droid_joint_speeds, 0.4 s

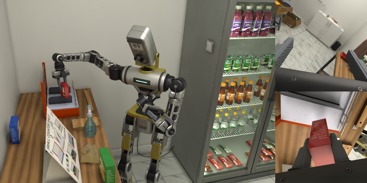R joints 80 121 -72 100 -78 101 93, 176 -581 1081, 0 11 -99, -93 37 4, 34. L joints 11 0 -41 136 -89 -102 -121, 361 238 1133, 57 82 -6, 77 -50 39, 104. Torso joints 461. Base. Camera 1550 596 1849, -84 -36 -41, -41 91 4

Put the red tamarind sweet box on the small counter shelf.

[0.00, -0.01, 0.00, 0.00, 0.00, 0.00, 0.01, 0.73, 0.00, 0.00, 0.00, 0.01, 0.00, 0.00, -0.01, 0.06, 0.000, 0.000, 0.000, -0.088]
